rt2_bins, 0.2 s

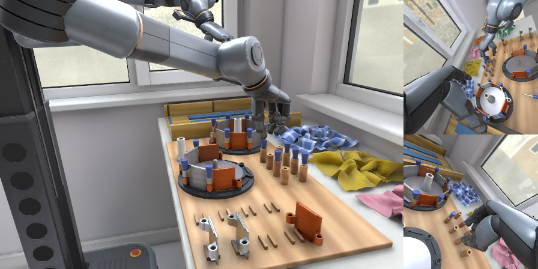R 542 -310 134, 6 0 -100, 89 46 5, 22, tips 17 27 124, 25 66 125, 6 66 125, -13 40 67. L 499 -30 275, 1 -1 -100, -65 76 -1, 96, tips 17 13 122, 29 -106 123, 6 -107 125, -18 -107 121. Base. Camera 236 -916 368, 20 92 -34, 97 -23 -4

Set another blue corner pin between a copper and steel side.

0 159 109 126 125 129 126 196 128 128 128 128 128 128 128 128 128 128 128 128 128 128 128 128 128 128 0 128 128 128 128 128 128 128 128 128 128 128 128 128 128 128
